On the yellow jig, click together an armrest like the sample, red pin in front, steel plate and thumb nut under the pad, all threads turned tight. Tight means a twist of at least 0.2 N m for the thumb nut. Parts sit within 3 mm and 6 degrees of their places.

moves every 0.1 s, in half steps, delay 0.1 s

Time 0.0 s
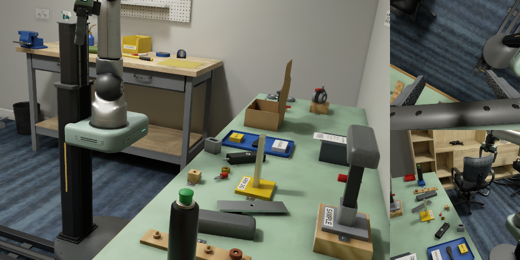C518 R421536539489599487478510597110e422495635

hold
B504500500
B516500500
B531500500
B544500500
B553500500
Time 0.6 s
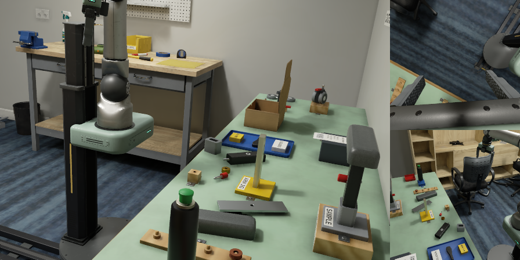C518 R430536535489599487478510597110e429495633

B556500500
B554500500
B549500500
B538500500
B524500500
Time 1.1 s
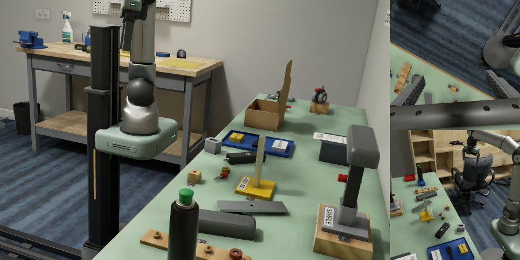C518 R458536525489599487478510597110e456495622

B509500500
hold
hold
hold
hold
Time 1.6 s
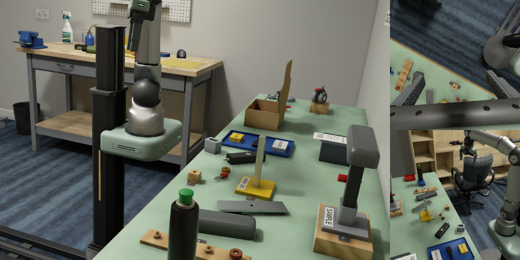C518 R461536524489599487478510597110e462495620

hold
R508510509503498498464
R520522518507494495500
R536542531510488493500
R552558544515484490500
R562568552518480488500
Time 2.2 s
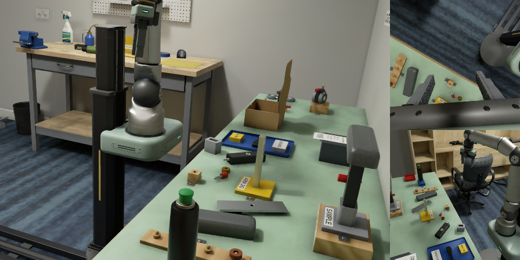C518 R466542528493599491474506596074e462494623

R564572555519480485500
R565574557519480485500
R564574558518478483500
R565572557516478482500
R565570557516480482500
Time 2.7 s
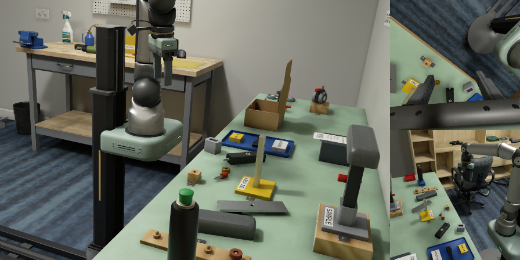C518 R483562543507599509455495589074e463494627

R565572557516480482500
R565572557515480480500
R564572555515480480500
R564572555515480480500
R564572555514480478500
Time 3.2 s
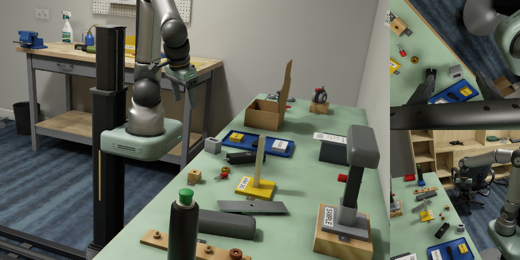C518 R502582559521594526437492577074e464494624

R564570555513482477500
R558562550510484479500
R549554544509486482500
R537538533507490486500
R521524517503496491500
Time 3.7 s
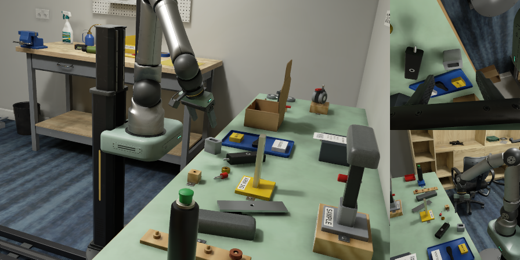C518 R519600574533585541424498565074e467496614

R508510509
hold
hold
hold
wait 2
R491520480500498500500
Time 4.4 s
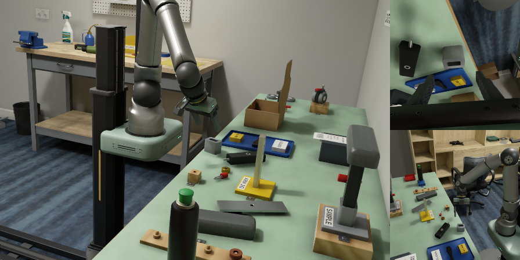C518 R521604576536583543423500563074e467496611

R483542468e497514442
R500556493
R522558529
R526552535
R520540525
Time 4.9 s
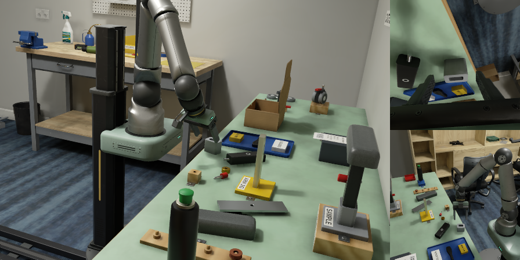C518 R522615575535583544422500563074e468499600

R515534519
R514532517
R509524513
R506514508
R502506503
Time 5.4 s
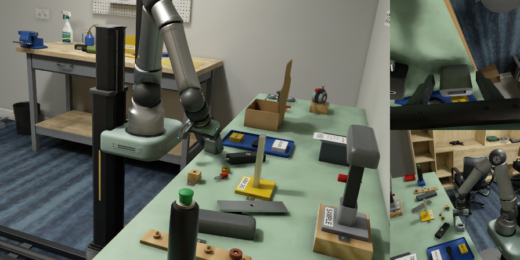C518 R526624581535583544422500563074e471502594

hold
R500500500
hold
R500500500500500500465
hold
hold
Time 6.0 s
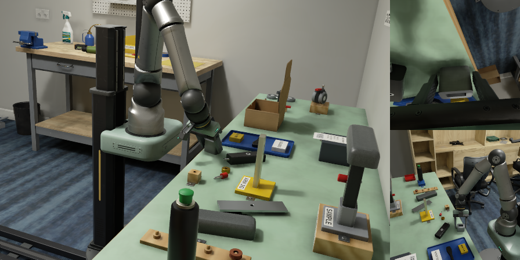C518 R526625581535583544422500563053e471502593

hold
R500496500
R501474497
R503450491501504502500
R515438468499518506500
R525436441496532508500
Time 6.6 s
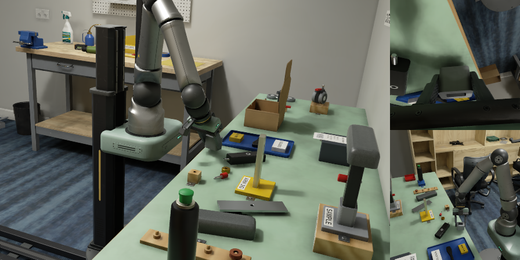C518 R527619580535583543423500564053e470500599

R533438424496544508500
R537440412495550506500
R539442408495552503500
R539442408495552503500
R539440408497552502500
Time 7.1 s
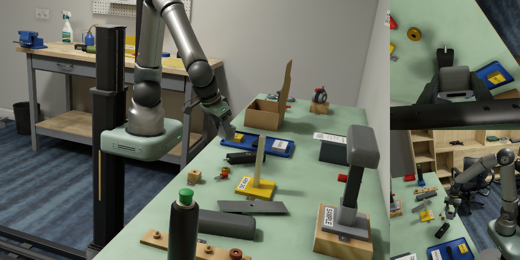C518 R536602559544587523455499589053e470497606

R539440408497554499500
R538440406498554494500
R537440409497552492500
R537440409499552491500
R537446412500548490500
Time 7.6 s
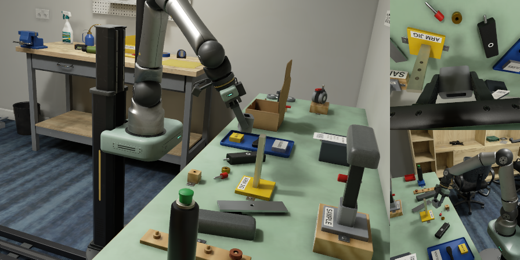C518 R546585533550586497504501600053e472498605

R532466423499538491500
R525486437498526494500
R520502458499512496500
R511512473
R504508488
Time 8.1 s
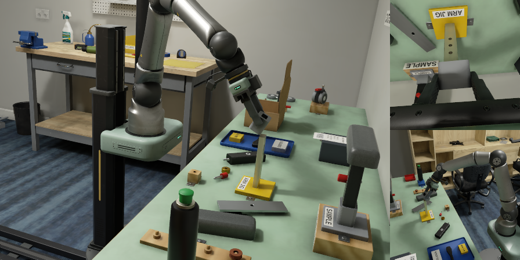C518 R554578514552583481534499594053e476501597

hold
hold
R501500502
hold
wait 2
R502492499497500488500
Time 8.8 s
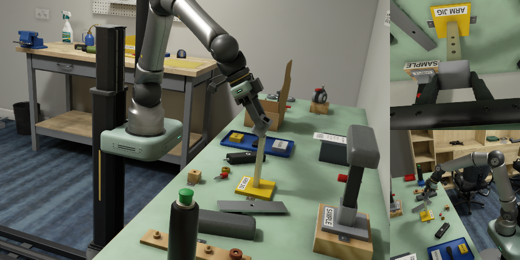C518 R555579513553583481534500594053e477502596

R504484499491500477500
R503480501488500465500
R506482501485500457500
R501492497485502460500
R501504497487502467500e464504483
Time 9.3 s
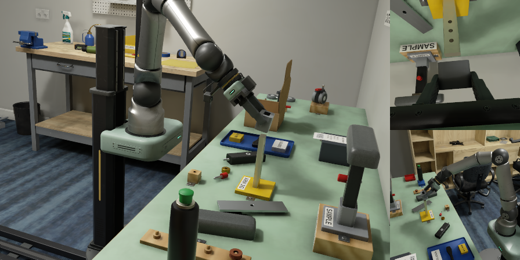C518 R556575513574562474534499594053e470500598

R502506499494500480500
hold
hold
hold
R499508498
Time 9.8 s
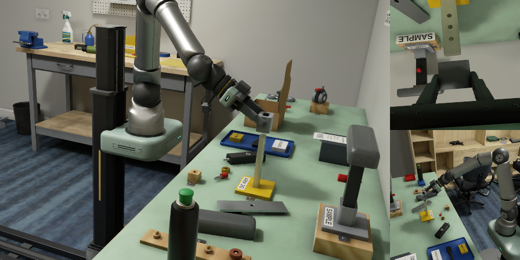C518 R556576513580552471535499594053e465501595

R500516500
R500524500
R498530501
R500540500
R500550500497500499500
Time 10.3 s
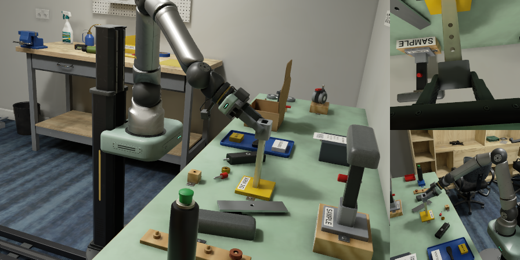C518 R556582512580552471535499594053e465502592

R500562500
R500566500500500500500
R500570500
R499570498
R500570500
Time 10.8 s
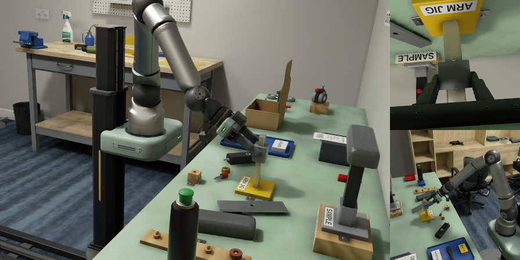C518 R556600512581551470535500594053e464508581

R498570501e506532455
R498564501e505532458
R500554500e511528466
R500540500e510520476
R500524500e507512486
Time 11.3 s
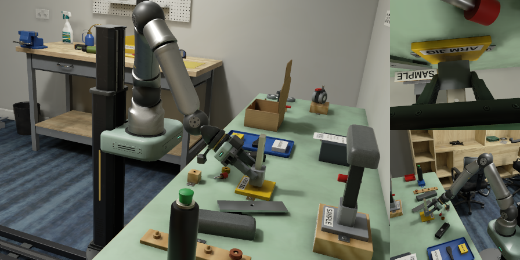C518 R556617512581551471534500594053e467516569

R500510500e503506493
R500504500
hold
hold
R500500500500500500500
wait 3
R500500500500500500516
hold
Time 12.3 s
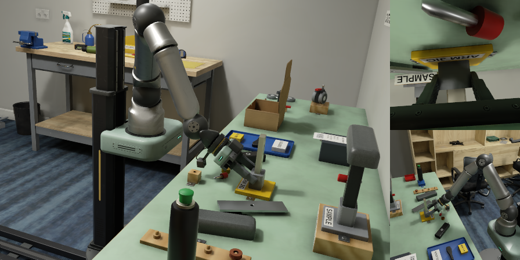C518 R556619512581551471535500594053e467518567

hold
hold
R494496502
R474486508
R456476520499500503500
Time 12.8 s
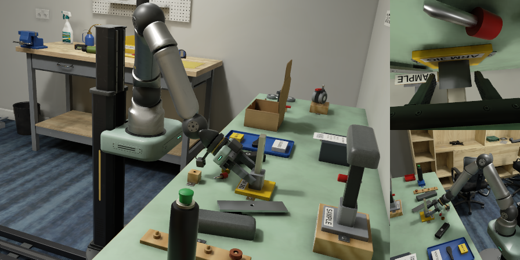C518 R555619513581551471535499594069e467518568

R443472541498496508500
R447478565498488516500e479452568
R465490591499478530500e492452578
R486500604498468543495e518456582
R505502596497462546500e543464577
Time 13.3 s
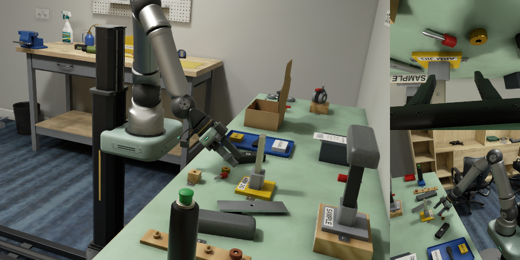C518 R543613530574564479522506597066e463506584

R514502585499460544500e555474567
R519500584502458545500
R519496589504454545500
R515496582507454542500
R509498559506466530500
